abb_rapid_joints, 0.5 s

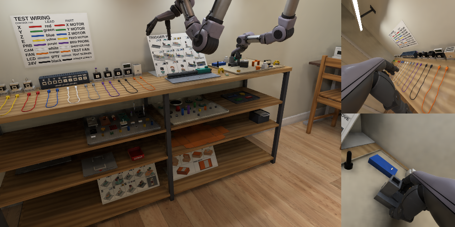R joints 11 13 73 7 -48 11, 539 -399 873, 0 0 -100, 98 -21 0, 36, tips 15 20 125, 23 72 126, 5 72 126, -11 40 65, -27 37 59. L joints 10 16 130 155 106 -143, 472 334 1141, 12 23 -97, -62 -74 -25, 96, tips 15 12 123, 26 -105 124, 5 -106 125, -16 -106 122, -40 -102 103. Torso joints 701. Base. Camera -621 1043 1236, 75 -52 -39, -59 -81 -5
T_ROB_R: MoveAbsJ [11.0,13.4,73.0,6.7,-47.9,11.1], vmax, fine, tool0;
T_ROB_R: g_MoveTo 36.3;
T_ROB_R: Set_thumb [15.0,20.4,124.6];
T_ROB_R: Set_index [22.7,71.6,125.6];
T_ROB_R: Set_middle [5.0,71.8,125.6];
T_ROB_R: Set_ring [-11.3,40.2,65.5];
T_ROB_R: Set_little [-27.0,37.5,58.7];
T_ROB_L: MoveAbsJ [10.2,16.4,130.2,155.0,106.1,-143.5], vmax, fine, tool0;
T_ROB_L: g_MoveTo 96.0;
T_ROB_L: Set_thumb [15.0,12.0,123.1];
T_ROB_L: Set_index [25.9,-105.4,124.4];
T_ROB_L: Set_middle [5.0,-106.2,125.3];
T_ROB_L: Set_ring [-16.1,-106.3,121.7];
T_ROB_L: Set_little [-39.7,-102.0,103.2];
Set_torso [701.2];
Set_base [0.0,0.0,0.0];

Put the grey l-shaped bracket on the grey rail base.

T_ROB_R: MoveAbsJ [7.7,14.3,85.1,6.0,-56.7,13.7], vmax, fine, tool0;
T_ROB_R: g_MoveTo 19.6;
T_ROB_R: Set_thumb [18.0,57.2,111.3];
T_ROB_R: Set_index [20.7,52.3,120.3];
T_ROB_R: Set_middle [5.0,53.4,119.1];
T_ROB_R: Set_ring [-11.4,40.3,61.1];
T_ROB_R: Set_little [-27.1,37.5,54.1];
T_ROB_L: MoveAbsJ [10.2,16.5,130.2,155.1,106.1,-143.4], vmax, fine, tool0;
Set_base [0.0,0.2,0.0];
